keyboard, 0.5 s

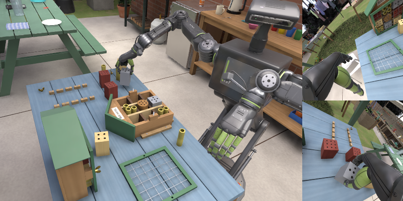R -102 659 1151, 0 100 -1, -100 0 5, 51, tips 18 11 125, 21 77 125, 4 77 125, -10 40 66, -21 39 60. L 267 504 479, 0 100 0, 72 0 69, 96, tips 15 12 123, 21 -106 124, 4 -106 125, -13 -107 122, -28 -104 102. Base. Camera 771, 5 60 80, 100 -8 0

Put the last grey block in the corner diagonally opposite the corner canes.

R> d7 r96 s69 q9 x15 L> d1
